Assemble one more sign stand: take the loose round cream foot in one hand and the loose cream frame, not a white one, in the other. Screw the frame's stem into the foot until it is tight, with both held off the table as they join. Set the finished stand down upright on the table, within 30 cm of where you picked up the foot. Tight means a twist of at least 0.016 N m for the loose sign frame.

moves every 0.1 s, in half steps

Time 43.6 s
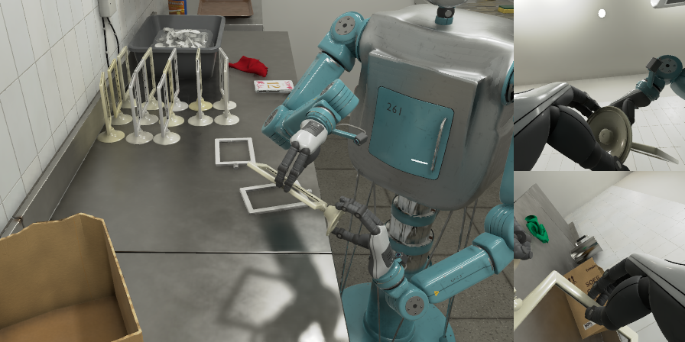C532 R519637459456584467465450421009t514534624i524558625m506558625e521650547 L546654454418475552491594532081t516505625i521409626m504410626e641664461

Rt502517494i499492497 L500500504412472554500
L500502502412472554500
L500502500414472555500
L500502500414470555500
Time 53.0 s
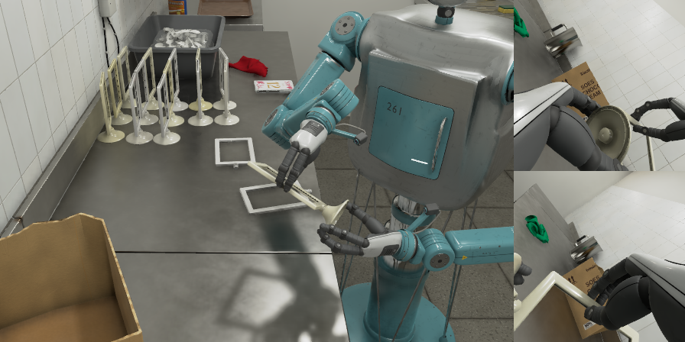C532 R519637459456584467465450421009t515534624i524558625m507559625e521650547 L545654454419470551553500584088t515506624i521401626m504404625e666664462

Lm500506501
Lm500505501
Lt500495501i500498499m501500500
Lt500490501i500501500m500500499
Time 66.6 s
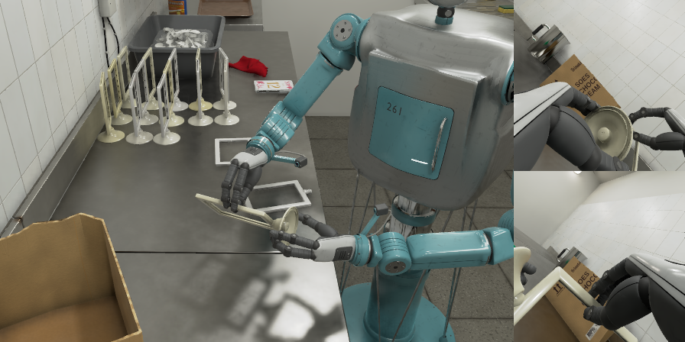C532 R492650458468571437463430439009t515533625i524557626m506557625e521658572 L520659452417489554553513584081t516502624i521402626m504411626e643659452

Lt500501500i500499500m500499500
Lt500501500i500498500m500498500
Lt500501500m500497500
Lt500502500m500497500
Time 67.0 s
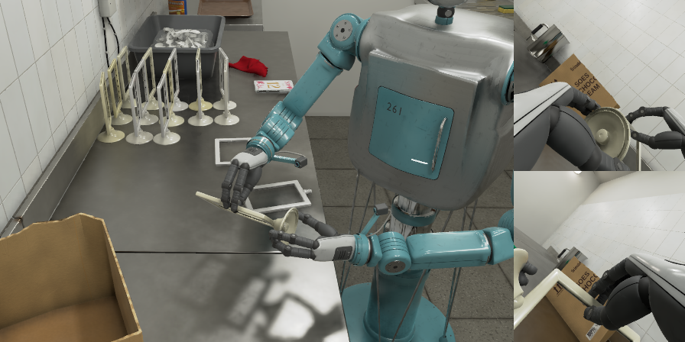C532 R492650458468571437463430439009t515533625i524557626m506558625e521658572 L520659452417489555553514584085t516504624i520401626m504409626e643659452

Lt500506500i500498500m500493500
Lt499507499i501497499m500486500
Li501496499
hold
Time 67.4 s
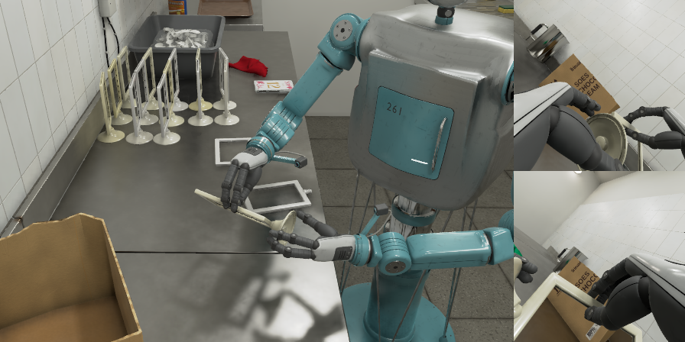C532 R492650458468571437463430439009t514533624i524556626m507558625e521658572 L520659452417489555553514584096t516512623i521399626m504396626e643659452

hold
Li500497499
R498498502 L502500498
R482490511 L518502489
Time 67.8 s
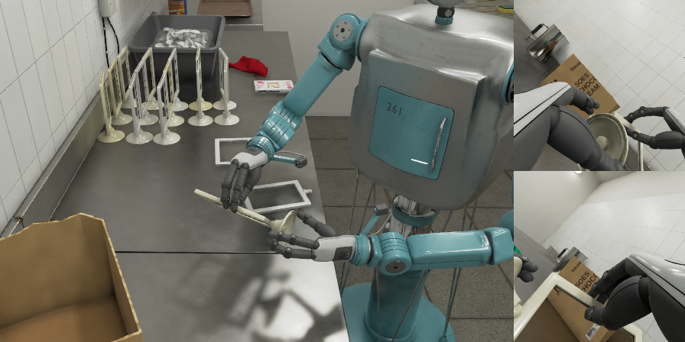C532 R492650458468571437463430439009t514533624i524556626m507558625e521658572 L520659452417489555553514584096t515512623i521395624m504394626e643659452

R465482519500500502500 L533504479
R455480526506500512500 L541506474
R451484528515502521500t504519494 L541506472
R461492524523502531500 L537506475
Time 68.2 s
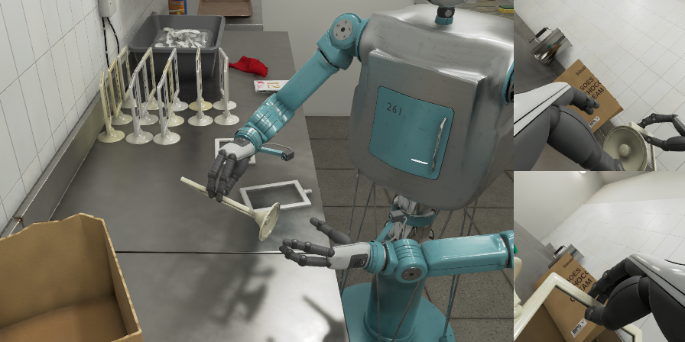C532 R483647463462571441469430436009t514533624i524556626m507558625e514653576 L528660447417489555553514584096t515512623i521394624m504394626e650657448

R473498517525502537500 L533504477
R481504515528502539500 L527502481
R481506515528502539500 L521502485
R481508515528502539500 L512502494
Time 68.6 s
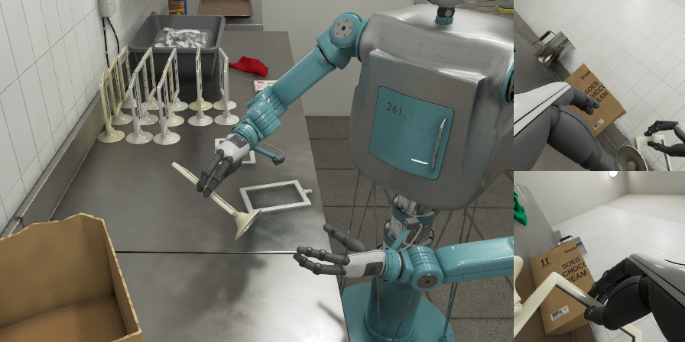C532 R477647467442568455486438423009t515533625i524557626m507558625e510649578 L534661443417489555553514584096t515512623i521394624m504394626e655654445

R481510515527504537500
R481512515527504537500 L500500500
R478512513528502539500e486484505
R479516515528502539500e488484506 L500500500
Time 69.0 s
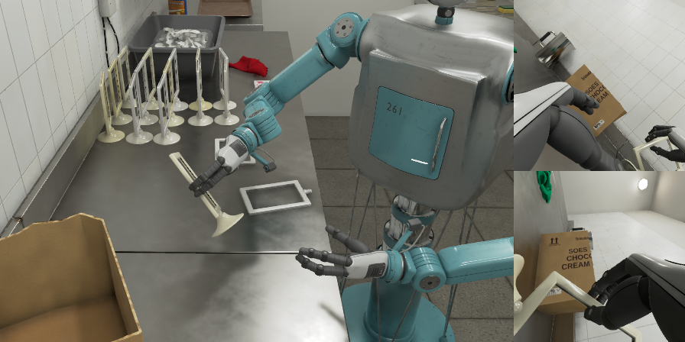C532 R473648470425558468499450413009t515534625i524557626m507558625e507646579 L535661443417489555553514584096t515512623i521394624m504394626e655654444

R479518515528502539500
R479518515528502539500
R479520515528502539500
R479522515527502537500
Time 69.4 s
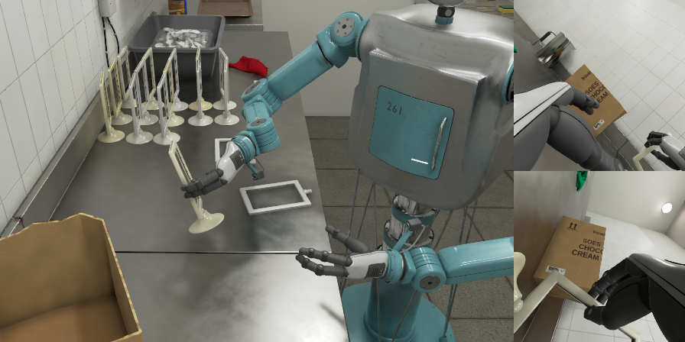C532 R467652474409536480510473404009t515534625i524557626m507558625e506644580 L535661443417489555553514584096t515512623i521394624m504394626e655654445

R479522515525502535500
R481522515523502533500
R482522513521502531500
R484518511519502527500
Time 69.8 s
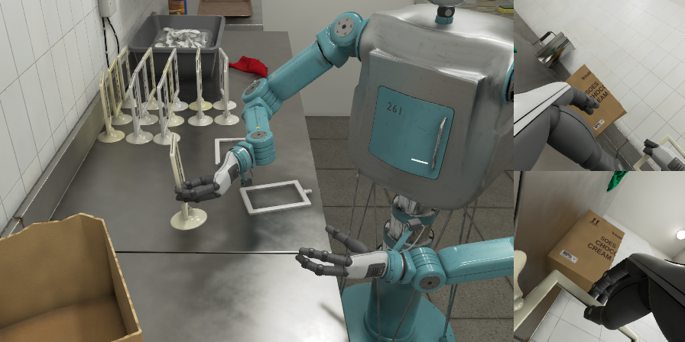C532 R462656478402515486513493401009t515534625i524557626m507558625e507645581 L535661443417489555553514584096t515512623i521394624m504394626e655654445

R486514509517502523500
R488512508515502519500
R490510506511500516500t504519493i497488495
R496506504506500508500
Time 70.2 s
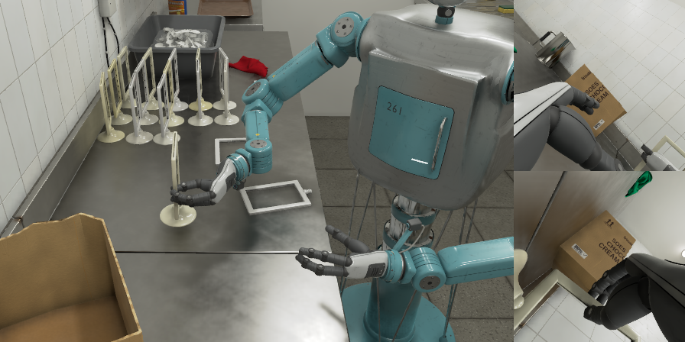C532 R459658479401501487513505401009t516534625i524557626m507558625e507645581 L535661443417489555553514584096t515512623i521394624m504394626e655654445

hold
hold
hold
Rt501518494i498486495
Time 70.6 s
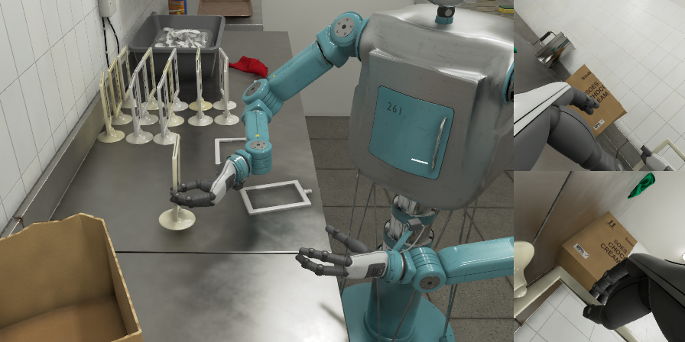C532 R459658480401501488512506401009t517534624i523558626m506558625e507645581 L535661443417489555553514584096t515512623i521394624m504394626e655654445

hold
hold
hold
hold
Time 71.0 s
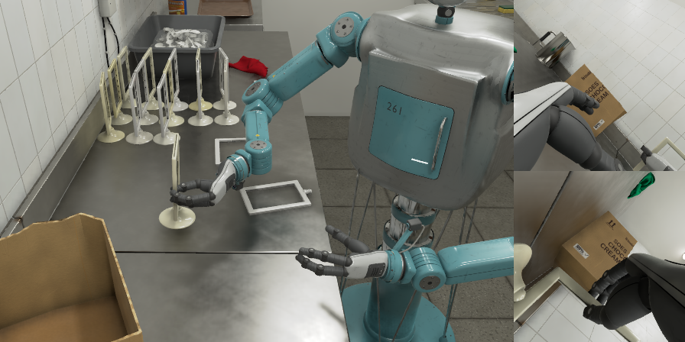C532 R459658480401501488512506401009t517534625i524558626m506558625e507645581 L535661443417489555553514584096t515512623i521394624m504394626e655654445

hold
R498510500
R496520498
R496524498498500498500
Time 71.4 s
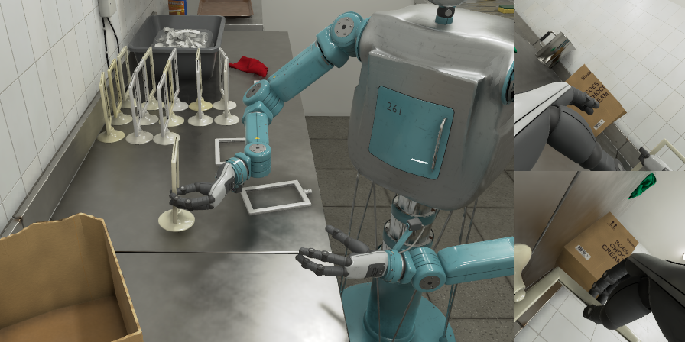C532 R459661479401501488512506401009t517534625i524558626m506558625e507646581 L535661443417489555553514584096t515512623i521394624m504394626e655654445

R498522500
R498520500e502502498
R498518500
R500514500t500518494
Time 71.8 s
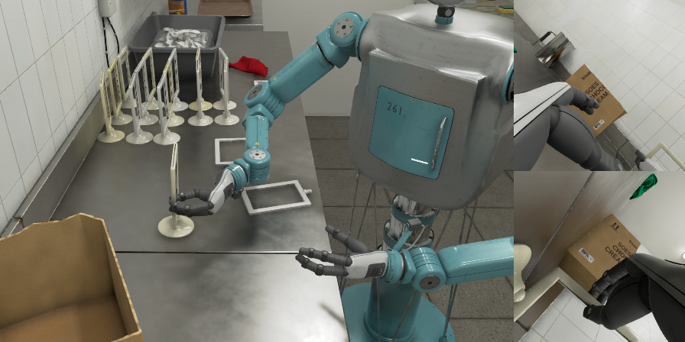C532 R458665479401501488512505401009t517534625i524558626m506558625e508647580 L535661443417489555553514584096t515512623i521394624m504394626e655654445

R502512500
hold
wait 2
Rt501509497i499493498m500497499
Rt501500500i500499500m500499500
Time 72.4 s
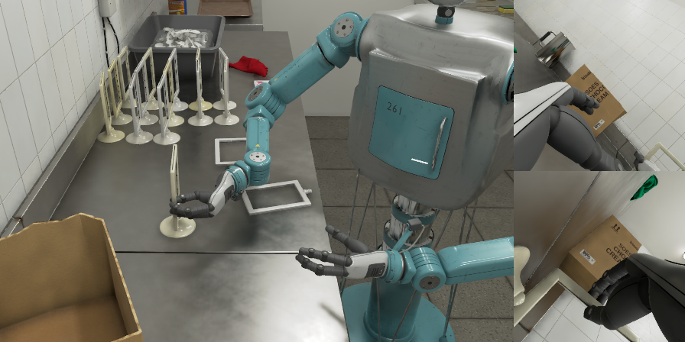C532 R459666479401501488512505401009t516533625i524558626m507558625e509648580 L535661443417489555553514584096t515512623i521394624m504394626e655654445

Rt500499500i500501500m500501500
Rt500499500i500502500m500502500
Rt500499500i499502500m500503500
Rt500498500i499503500m500503500
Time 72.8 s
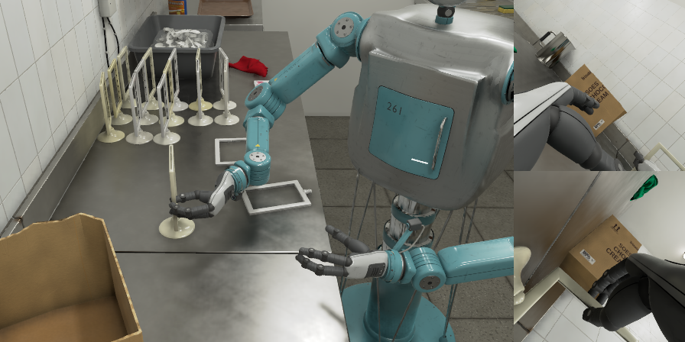C532 R459666479401501488512505401014t516531625i524560627m507560625e509648580 L535661443417489555553514584096t515512623i521394624m504394626e655654445

Rt500492499i499510499m500508500
Rt499491499i500511499m500509500
Rt499494500i500508499
hold
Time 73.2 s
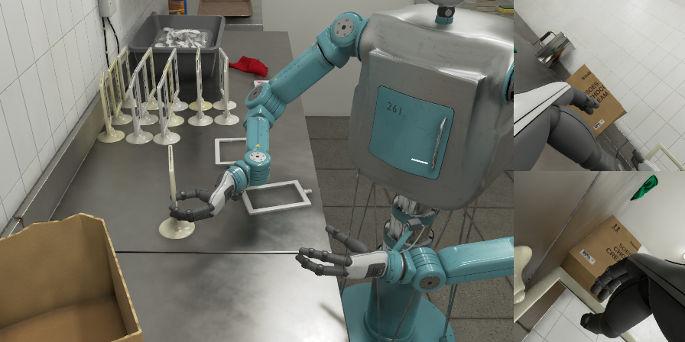C532 R459666479401501488512505401031t515523624i524570626m507569625e509648580 L535661443417489555553514584096t515512623i521394624m504394626e655654445

hold
hold
R508500502
R522500503
R538496504
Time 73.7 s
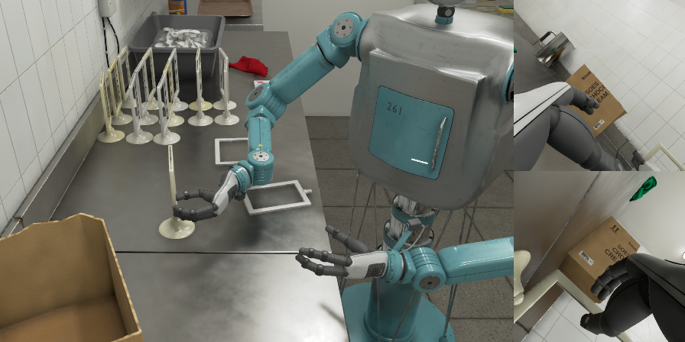C532 R462666480401501488512505401032t515523625i523570625m507570625e509648580 L535661443417489555553514584096t515512623i521394624m504394626e655654445

R552490506
R558482508
R554468506
R548462506
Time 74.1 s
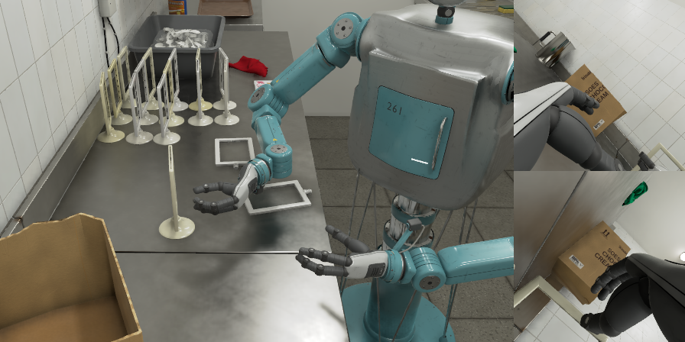C532 R472662481401502488512505401032t515523625i523570625m507570625e511650582 L535661443417489555553514583096t515512623i521394624m504394626e655654445

R542460504
R536464505
R530468503e494496496
R524472503
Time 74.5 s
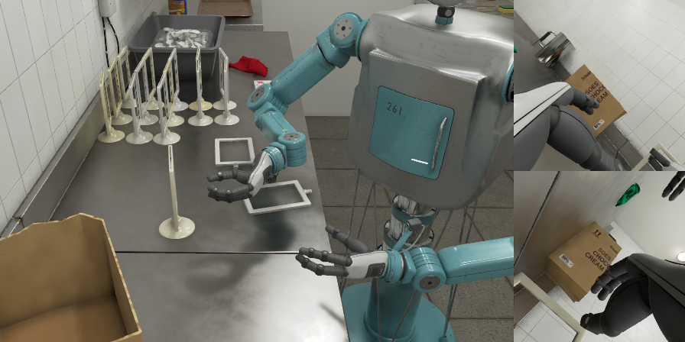C532 R481653482401502488512505401032t515523625i523570625m507570625e511649582 L535661443417489555553514583096t515512623i521394624m504394626e655654445

R520476503
R516484501
hold
R502498500
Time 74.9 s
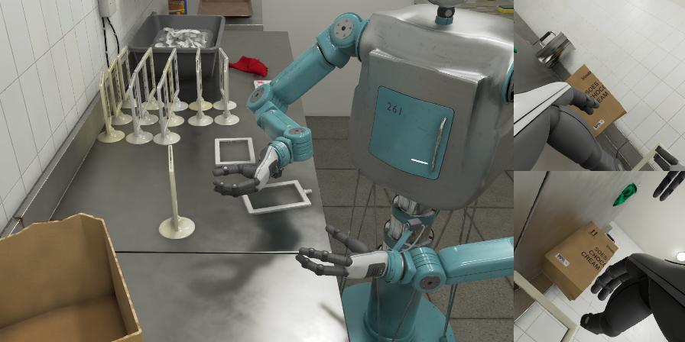C532 R483651483401501488512505401032t515523625i523570625m507570625e510649582 L535661443417489555553514584096t515512623i521394624m504394626e655654444

hold
hold
hold
hold
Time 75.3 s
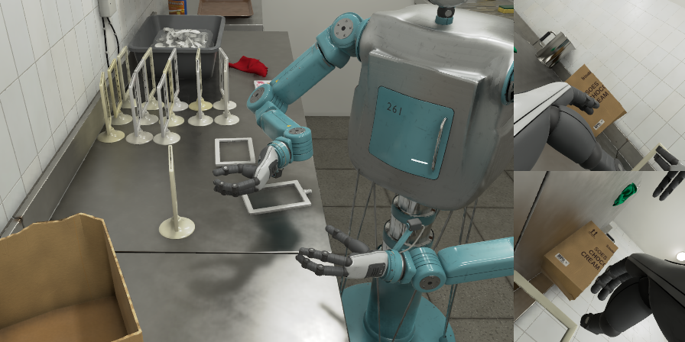C532 R483650483401501488512505401032t515523625i523570625m507570625e510649582 L535661443417489555553514584096t515512623i521394624m504394626e655654445

hold
hold
hold
hold
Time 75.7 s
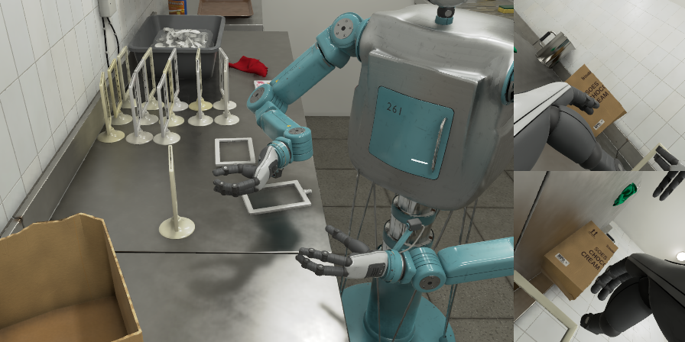C532 R483650483401501488512505401032t515523625i523570625m507570625e510649582 L535661443417489555553514584096t515512623i521394624m504394626e655654445

done
